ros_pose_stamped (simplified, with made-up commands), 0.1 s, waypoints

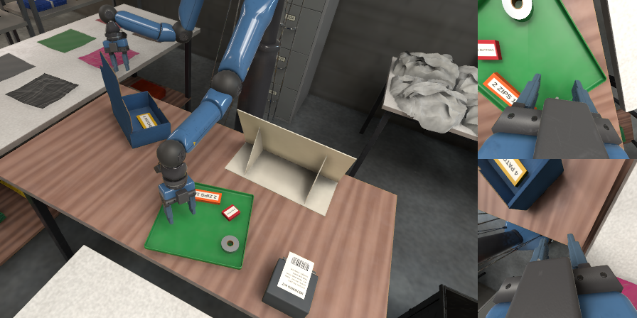R 479 -242 130, -1 34 -94, 88 -45 -17, 40. L 550 570 72, -1 24 -97, 100 2 0, 64. Base. Camera 760 1061 863, -45 -55 -70, -84 52 12
right_pose: {position: {x: 0.4792, y: -0.2425, z: 0.1301}, orientation: {x: -0.848, y: -0.501, z: -0.085, w: 0.150}}
right_gripper: {position: 0.0402}
left_pose: {position: {x: 0.5505, y: 0.5697, z: 0.0723}, orientation: {x: -0.696, y: -0.707, z: -0.085, w: 0.089}}
left_gripper: {position: 0.0643}
base: {forward: 0.0000, left: 0.0000, turn_left: 0.000}

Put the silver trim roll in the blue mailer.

right_pose: {position: {x: 0.4800, y: -0.2421, z: 0.1297}, orientation: {x: -0.849, y: -0.499, z: -0.086, w: 0.150}}
left_pose: {position: {x: 0.4699, y: 0.6834, z: 0.0581}, orientation: {x: -0.696, y: -0.706, z: -0.090, w: 0.090}}
base: {forward: -0.0001, left: -0.0002, turn_left: -0.001}
